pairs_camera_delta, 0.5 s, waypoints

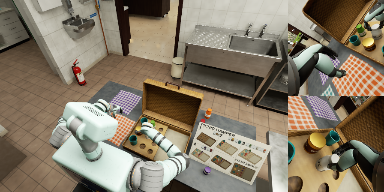R 26 276 1203, 4 72 69, 12 -69 71, 27, tips 11 17 105, 17 57 105, 2 57 106. L -199 144 1171, 4 72 69, -66 54 -52, 49, tips 12 -9 105, 17 -70 106, 3 -70 106. Base. Camera 1944, -5 -71 -70

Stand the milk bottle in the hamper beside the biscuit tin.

R: position x=+0 y=+0 z=+0 grip=+13 thumb thumb_x=+0 thumb_y=-8 thumb_z=-1 index index_x=-1 index_y=+10 index_z=-1 middle middle_x=+1 middle_y=+9 middle_z=-1 | L: position x=+0 y=+0 z=+0 rotation rx=+0.0 ry=+0.0 rz=+0.0 thumb thumb_x=+0 thumb_y=+0 thumb_z=+0 index index_x=+0 index_y=+0 index_z=+0 middle middle_x=+0 middle_y=-1 middle_z=+0 | base forward=+0 left=+0 turn_left=+0.0
